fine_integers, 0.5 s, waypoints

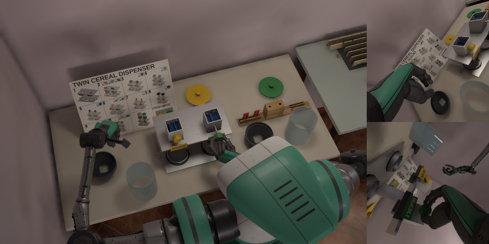R 426 -24 943, 100 0 -1, 0 99 15, 25, tips 15 26 124, 24 66 126, 6 67 125, -10 43 56, -22 41 51. L 468 374 1066, 0 1 -100, -91 42 0, 11, tips 15 -34 124, 24 -60 126, 6 -60 125, -10 -40 66, -21 -39 59. Base. Camera -319 304 2464, 49 -12 -86, -27 -96 -2
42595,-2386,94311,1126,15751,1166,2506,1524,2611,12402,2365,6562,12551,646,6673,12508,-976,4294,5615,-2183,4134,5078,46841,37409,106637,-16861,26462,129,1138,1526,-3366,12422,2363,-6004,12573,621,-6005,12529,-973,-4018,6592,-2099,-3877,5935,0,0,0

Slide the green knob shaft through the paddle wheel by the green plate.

43866,-2342,94237,1121,15749,1165,1065,1805,5283,11511,2135,5045,12055,610,5486,12079,-994,4234,5584,-2149,4136,5073,46838,37404,106642,-16861,26462,129,1216,1530,-3403,12427,2360,-5998,12573,626,-5977,12529,-977,-4007,6585,-2076,-3880,5946,-3,3,1
